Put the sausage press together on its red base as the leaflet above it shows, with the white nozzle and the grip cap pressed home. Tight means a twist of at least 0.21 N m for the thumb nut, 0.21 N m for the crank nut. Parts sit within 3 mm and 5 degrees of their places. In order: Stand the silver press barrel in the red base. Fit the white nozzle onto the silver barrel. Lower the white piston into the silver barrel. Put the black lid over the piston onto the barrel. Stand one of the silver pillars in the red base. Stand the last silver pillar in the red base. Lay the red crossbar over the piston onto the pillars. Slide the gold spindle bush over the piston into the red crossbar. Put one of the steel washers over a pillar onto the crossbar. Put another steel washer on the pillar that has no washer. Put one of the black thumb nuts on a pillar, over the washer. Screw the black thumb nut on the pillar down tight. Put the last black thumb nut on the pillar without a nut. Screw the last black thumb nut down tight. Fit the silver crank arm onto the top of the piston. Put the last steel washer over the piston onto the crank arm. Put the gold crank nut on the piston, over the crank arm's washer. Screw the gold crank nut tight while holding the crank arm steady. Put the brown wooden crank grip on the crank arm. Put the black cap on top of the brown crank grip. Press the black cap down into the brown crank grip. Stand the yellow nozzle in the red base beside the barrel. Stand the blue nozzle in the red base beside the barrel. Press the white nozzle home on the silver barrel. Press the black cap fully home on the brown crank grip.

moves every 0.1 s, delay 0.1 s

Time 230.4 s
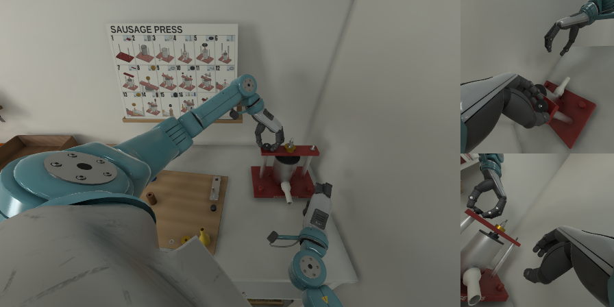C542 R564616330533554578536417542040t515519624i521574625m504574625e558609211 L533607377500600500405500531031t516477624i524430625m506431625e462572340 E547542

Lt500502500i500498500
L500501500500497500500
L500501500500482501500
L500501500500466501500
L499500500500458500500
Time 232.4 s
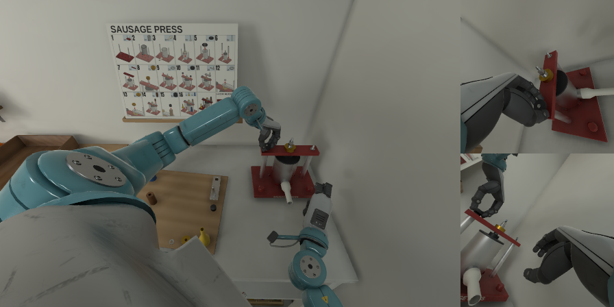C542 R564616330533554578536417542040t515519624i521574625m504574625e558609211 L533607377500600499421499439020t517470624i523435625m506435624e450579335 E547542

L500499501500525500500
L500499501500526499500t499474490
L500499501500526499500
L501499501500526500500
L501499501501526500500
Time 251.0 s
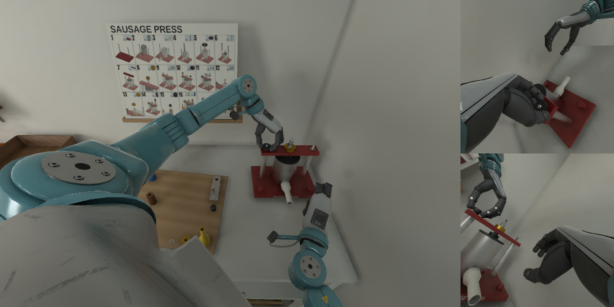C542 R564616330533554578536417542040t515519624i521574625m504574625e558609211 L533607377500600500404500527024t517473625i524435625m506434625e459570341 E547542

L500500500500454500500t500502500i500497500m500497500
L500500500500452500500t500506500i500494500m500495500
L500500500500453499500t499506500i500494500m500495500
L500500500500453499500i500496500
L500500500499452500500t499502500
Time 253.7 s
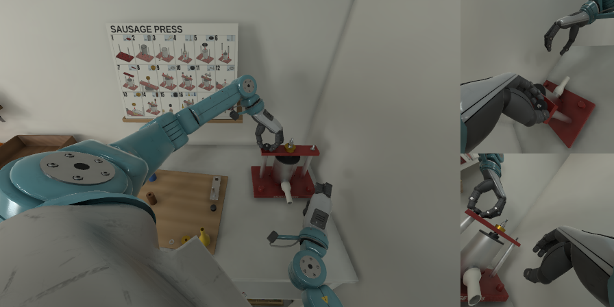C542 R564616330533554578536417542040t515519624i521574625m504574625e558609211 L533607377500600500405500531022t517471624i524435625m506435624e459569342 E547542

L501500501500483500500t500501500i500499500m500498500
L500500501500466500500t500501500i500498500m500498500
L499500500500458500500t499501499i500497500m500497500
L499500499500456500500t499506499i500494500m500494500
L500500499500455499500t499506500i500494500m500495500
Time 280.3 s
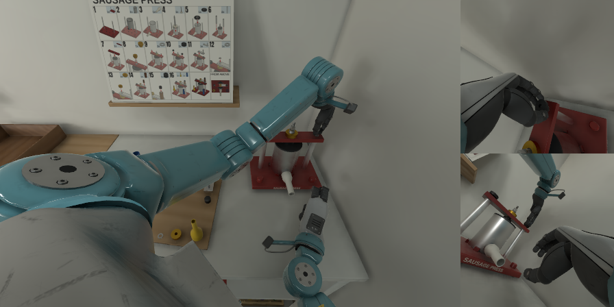C542 R560616327533554578536417542040t515519624i521574625m504574625e558609209 L572587374501600501436501423021t515471624i524435625m506435625e499573327 E547542

L501504500499523501500i499508498m500504498
L501503500499543501500t502487496i499507498
L500503500500553500500
L500503500500553500500t502487497
L500502500500539499500m500503499
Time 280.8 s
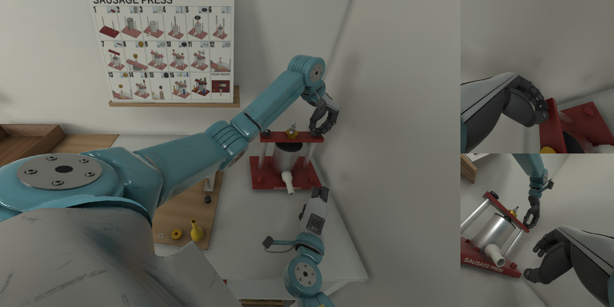C542 R560616327533554578536417542040t515519624i521574625m504574625e559609209 L572588374499600500403499474021t515471624i524435625m506436624e497569331 E547542

L501502500499523499500t501488497
L500502499499516500500
L500502499500514500500
L501503500500513501500
L501502500500513501500
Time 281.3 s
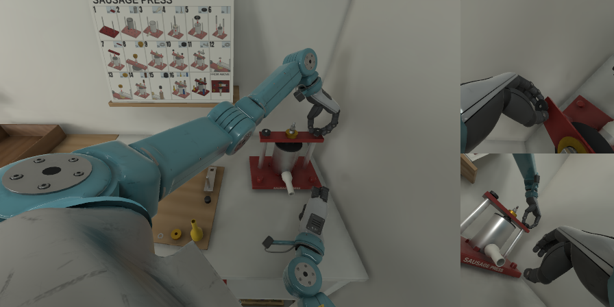C542 R560616327533554578536417542040t515519624i521574625m504574625e559609209 L572587374500600500401500513021t515472624i524435625m506436624e500558333 E547542

L501502500500514500500
L500503500500514500500i499506498
L499503498500510500500t500494499i500503500m500501500e513463495
Lt499500500i500501500m500499500
L500502500500498501500t500501500i500499500m500499500e497512502
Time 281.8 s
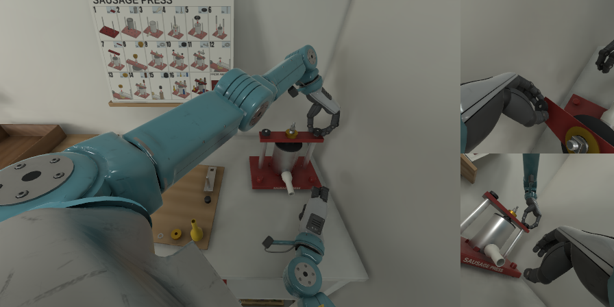C542 R560616327533554578536417542040t515519624i521574625m504574625e558609209 L572588374500600500406500533022t515472624i524435625m506435625e506541331 E547542

L500502500500493501500t501502500i500498500m500498500e489537505
L499502499500490501500t501502500i500497500m500498500
L499502499500489500500t501503500i500496500m500496500
L500500499500488500500t500506500i500495500m500493500
L500500499500488500500t500505500i500496500
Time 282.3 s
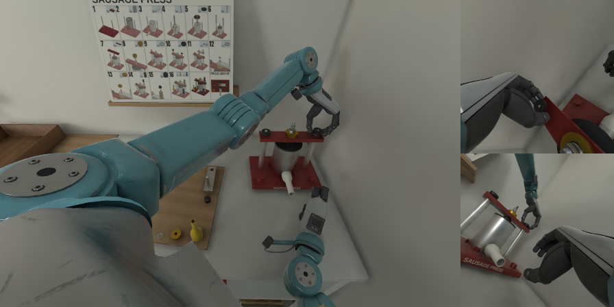C542 R560616326533554578536417542040t515519624i521574625m504574625e558609209 L572588374499600500402499519029t515476624i524431625m506432625e502554333 E547542

L500500500500489500500t500503500i500497500
L500500500500489499500
L500500500500489499500
L499500500500485500500m500500501
L500501500500470501500
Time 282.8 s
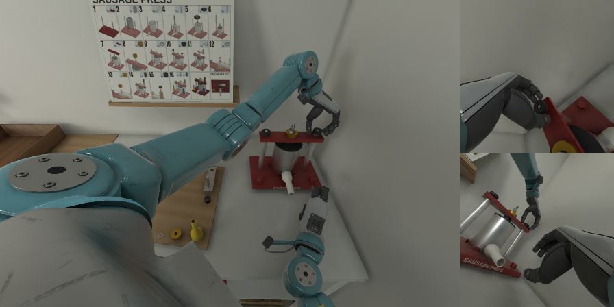C542 R560616327533554578536417542040t515519624i521574625m504574625e559609209 L572588374500600500400500500038t515480624i524427625m506427625e498562333 E547542

L500501500500454501500
L500500500500447500500
L501500500500446499500
L501500499501446500500e516501488
L501500500501450500500t500496500i500503500m500504500e518491492
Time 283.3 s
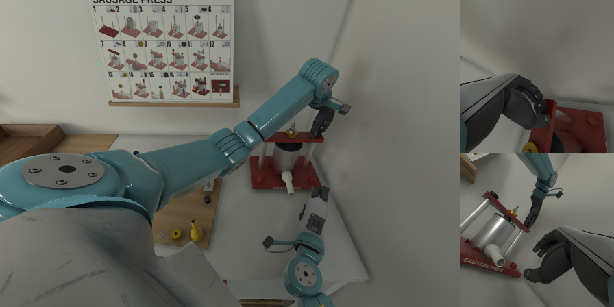C542 R560616327533554578536417542040t515519624i521574625m504574625e559609209 L572588374499600499436499423038t515480624i524427625m506427626e498572328 E547542

L500499500501469500500t500491500i500508500m500510500
L500499500500493500500t500488500i500511500m500513500
L500499501499522500500t500488500i500512500m500511499
L500500500499544500500t500499499i499500499m500501498
L499501499500553500500t500494497i499501498m500501497
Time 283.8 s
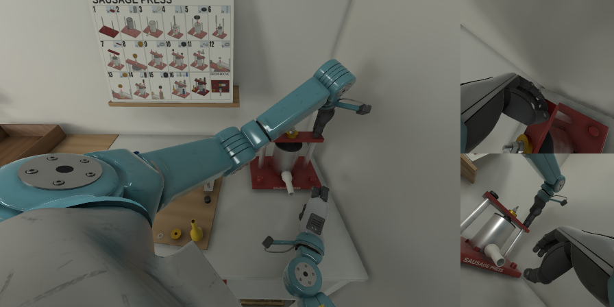C542 R560616327533554578536417542040t515519624i521574625m504574625e558609209 L572588374499600500448499414022t515472625i525435626m506436627e501571327 E547542

L499501499500555500500t501489496i498503498m500504497
L500500500499555500500
L500499500499551499500i499507499m500507498
L500499499499538499500
L501499499500525499500m500506498
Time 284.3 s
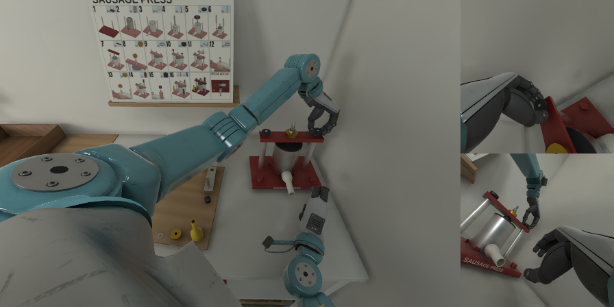C542 R560616326533554578536417542040t515519624i521574625m504574625e558609209 L572588374499600500400499492022t516471624i524433625m506435625e495565333 E547542

L500499499500519500500t500490497
L500499499500518500500
L500499499500518500500
L500499499501517500500t500492498i499504499m500504499
L500499499501511501500t500497500i500501500m500501500
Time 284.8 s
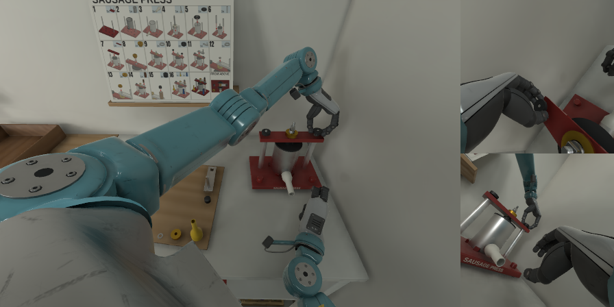C542 R560616326533554578536417542040t515519624i521574625m504574625e558609209 L572588374500600500404500527022t515471624i524434625m506435625e501552333 E547542

Lt500501500i500499500m500499500
L500499500500495500500i500498500m500499500
L500500500500489500500t501501500i500498500m500498500
L499500500500486500500t501501500i500497500m500497500
L500500499500485500500t501505500i500494500m500494500
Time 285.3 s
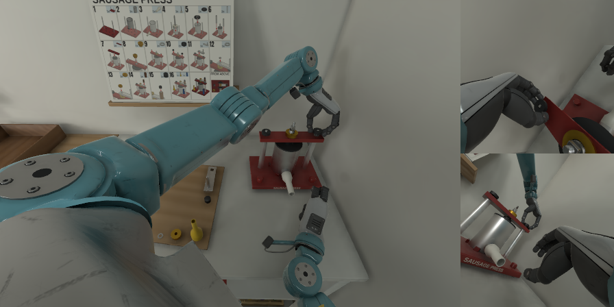C542 R560616326533554578536417542040t515519624i521574625m504574625e559609209 L572588374500600500403500524026t515474624i524432625m506433626e502550333 E547542

L500500499500485500500t501507500i500495500m500494500
L500501500500485500500t500505500
L499501501500485500500t500502500
L499500501500476500500
L500500500500460501500
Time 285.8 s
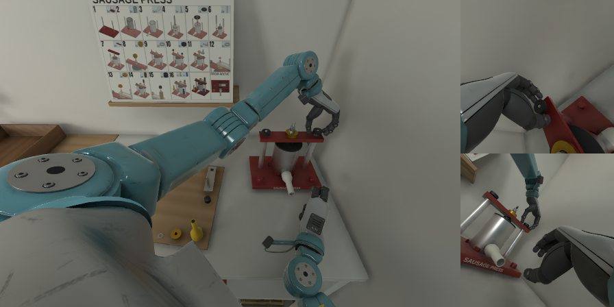C542 R560616327533554578536417542040t515519624i521574625m504574625e559609209 L572588374500600500400500499038t515480624i524427625m506427626e496562334 E547542

L500501499500449500500
L501500499501446500500
L501500500500446500500
L501499500500446500500
L500499500501459500500
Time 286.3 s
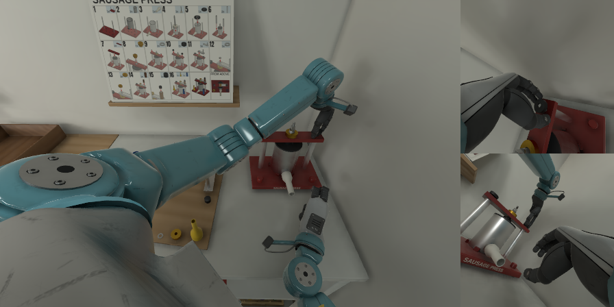C542 R560616327533554578536417542040t515519624i521574625m504574625e559609209 L572588374499600500436499423038t515480624i524427625m506427626e497571330 E547542

L500499500501480500500
hold
hold
Lt500499500i500501500m500501500
L501500499500500500500t500494500i500506500m500507500
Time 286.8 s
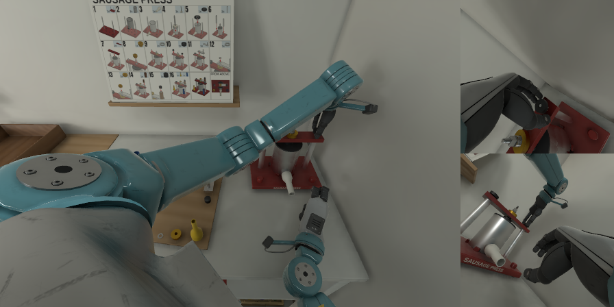C542 R560616327533554578536417542040t515519624i521574625m504574625e559609209 L572588374499600500469500405038t515480624i524427625m506427626e502570326 E547542

L500501500500503500500t500488500i500512500m500512500
L500501500500522500500t500488500i500512500m500513500
L500501500499542500500t500490500i500506500m500506500
L500501499499552500500t500499499i499502499m500501499
L500501499499554500500t500494497i499504498m500503497
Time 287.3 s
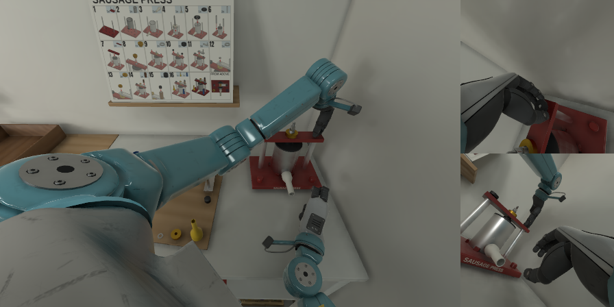C542 R560616326533554578536417542040t515519624i521574625m504574625e559609209 L572588374499600500434499425022t515472625i524434627m506435627e498571329 E547542

L500501499499555500500t501489496i499507497m500506496
L500500499499552499500
L500499499500540499500t501488497i499508498m500507498
L500499499500526499500
L500499499499519500500
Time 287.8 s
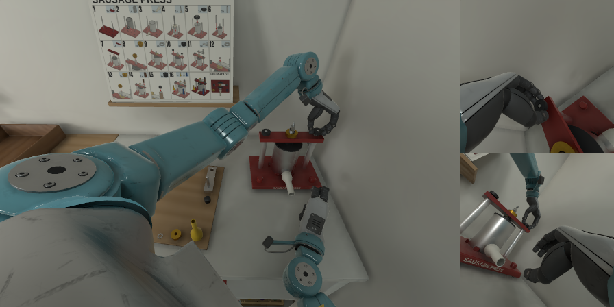C542 R560616326533554578536417542040t515519624i521574625m504574625e558609209 L572588374500600501400500500022t515472624i524434625m506436625e496562334 E547542

L500499499499518501500
L500499499500518501500
L499499499500517500500t501490498i499506499m500505498
L499499499500512500500t500496499i500502499m500502499
Lt500501500i500499500m500499500
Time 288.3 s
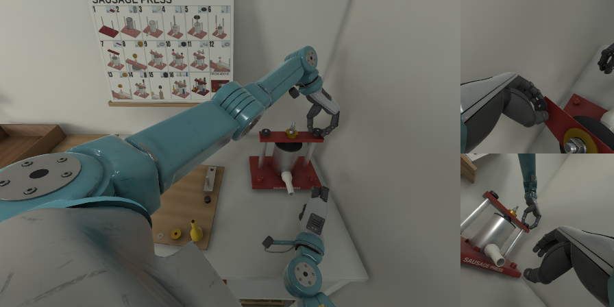C542 R560616326533554578536417542040t515519624i521574625m504574625e558609209 L572588374500600500405500531022t515472624i524434626m506436626e503548333 E547542

L500499499500496501500t500501500m500499500
L500500499500489501500t500502500i500498500m500498500
L499500500500486500500t501502500i500497500m500498500
L499500499500485500500t501505500i500495500m500494500
L500500500500485500500t501506500i500494500m500493500
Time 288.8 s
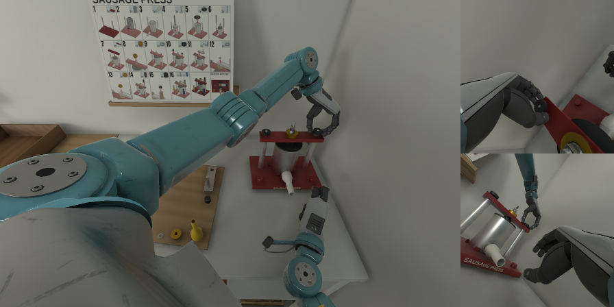C542 R560616327533554578536417542040t515519624i521574625m504574625e559609209 L572588374499600500402499519028t515475624i524432626m506433626e501553333 E547542

L500500500500485499500t500504500i500496500
L500500500500485499500
L500501500500477500500m500500499
L500501500500462501500
L500500500500450501500
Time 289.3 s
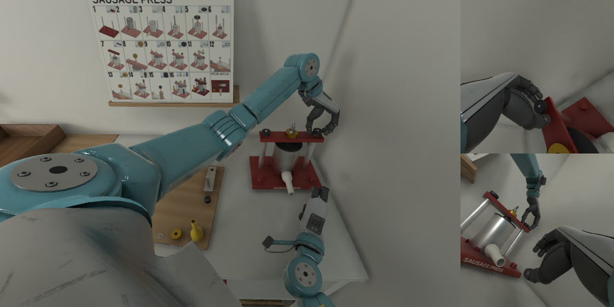C542 R560616327533554578536417542040t515519624i521574625m504574625e559609209 L572588374499600500402499482038t515480624i524427626m506427625e495564334 E547542

L500500500500446500500
L501500499500446499500e511506490
L501500500501446499500
L501499500501457500500t500495500i500506500m500505500
L500500500500477500500t500489500i500512500m500510500
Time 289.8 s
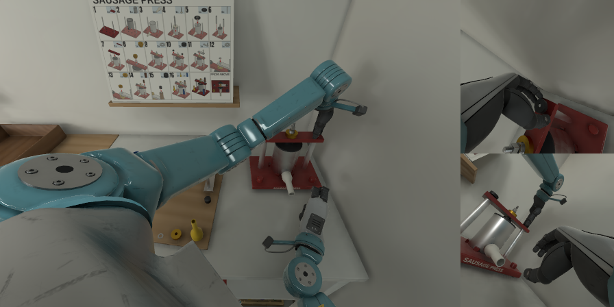C542 R560616327533554578536417542040t515519624i521574625m504574625e559609209 L572588374500600500458500409038t515480624i524427626m506427625e498570329 E547542

L500500500500505500500t500488500i500513500m500511500
L500500500500532500500t500489500i500506499m500510500
L499501500499549501500t500499499i499502498m500499499
L499501499499554501500t501494497i498504498m500500498
L500501499499555500500t501490496i498508498m500503497
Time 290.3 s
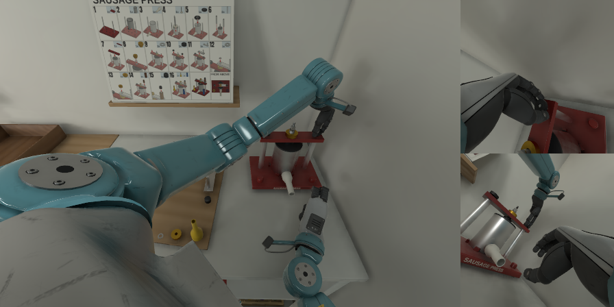C542 R560616327533554578536417542040t515519624i521574625m504574625e559609209 L572588374499600500434499425023t515472625i525434626m506435626e496570330 E547542

L500500500499555499500m500505498
L500499500499547499500t501490498i499509498m500506499
L500499499500532499500m500505499
L500499499500522499500
L499499499500519500500t501489497
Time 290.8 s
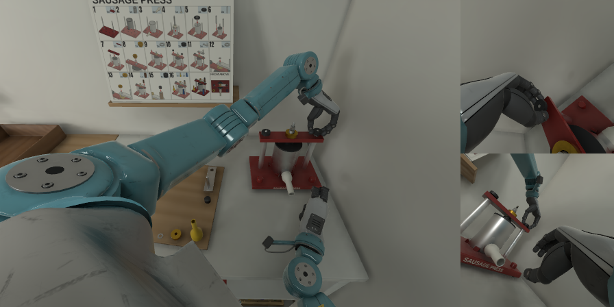C542 R560616327533554578536417542040t515519624i521574625m504574625e558609209 L572588374499600500400499500022t515472624i524434626m506435625e496561334 E547542

L500499499500518500500
L500500500500517501500
L500499499500514501500t501494499i500504499m500502499
L499499499500509500500t500499500i500501500m500501500
L500499500500501500500t500501500i500499500m500499500
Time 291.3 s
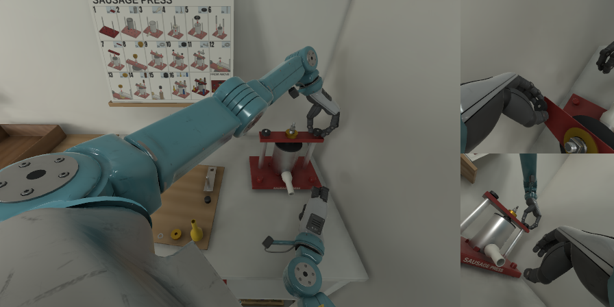C542 R560616327533554578536417542040t515519624i521574625m504574625e558609209 L572588374499600500405500532023t515472624i524435626m506435625e504545332 E547542

L500499500500492500500t500501500i500498500m500498500
L499500500501487500500t500502500i500497500m500497500
L499501499500486500500t501502500i500497500m500497500
L500500500500485500500t501506500i500493500m500494500
L500500500500485500500i500495500
